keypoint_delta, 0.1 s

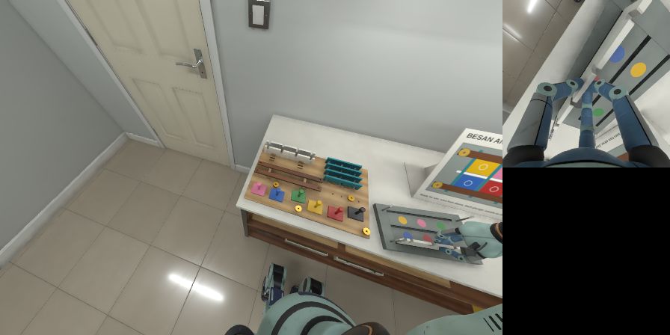R 635 606 83, -8 100 0, 13 1 99, 2, tips 0 -13 146, 4 5 146, -6 5 144. Base. Head 19 58. Camera 1473, 0 84 54, 100 0 0

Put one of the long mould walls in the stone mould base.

R502502500497500486501500516t500522487i475484478m521486482 B500500500
